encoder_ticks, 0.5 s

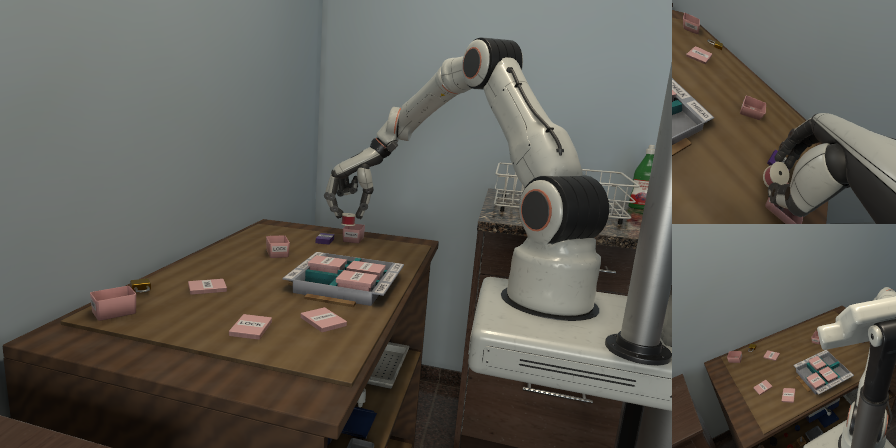R joints 50 38 78 26 60 -100, 591 -444 113, -1 1 -100, 98 17 0, 36, tips 22 36 177, 34 93 178, 9 93 178, -14 58 87, -30 56 79. Torso joints 502. Base. Camera 153 1012 459, 30 -92 -25, -95 -32 4
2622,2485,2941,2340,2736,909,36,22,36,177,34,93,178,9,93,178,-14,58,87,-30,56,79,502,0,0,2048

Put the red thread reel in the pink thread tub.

2643,2576,2789,2303,2746,990,21,22,41,176,34,91,177,9,90,177,-14,58,86,-30,56,79,502,0,0,2048
